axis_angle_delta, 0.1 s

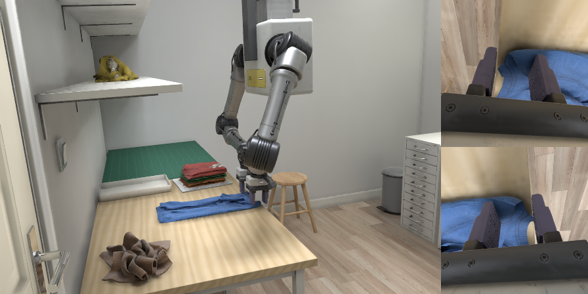R 120 -73 29, 6 0 -100, -100 0 -6, 42. L 121 63 29, 5 0 -100, 100 -1 5, 43. Base. Camera 606 1391 576, -24 -95 -22, -96 26 -6

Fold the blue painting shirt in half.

right position: 0.0 0.0 -0.5; rotation: 0.97 -0.23 0.12 0.1
left position: 0.1 0.0 -0.5; rotation: -0.98 -0.14 -0.16 0.1; gripper: 4.0
base: 0.0 0.0 0.0
